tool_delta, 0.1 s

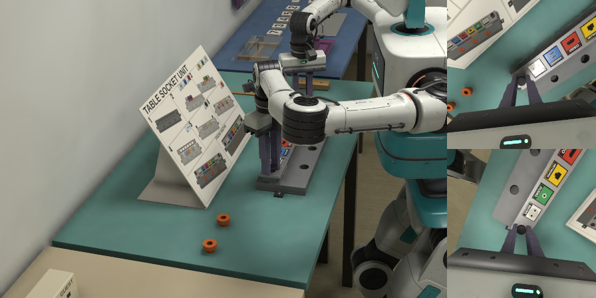R 176 904 1821, 0 100 0, -100 0 -6, 23. L 62 904 1485, 0 100 0, 74 0 67, 23. Base. Camera 965, -3 49 87, 100 7 0

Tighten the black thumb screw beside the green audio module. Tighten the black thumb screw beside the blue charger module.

R500500501500500503477 L500501500500500503477 B500500500
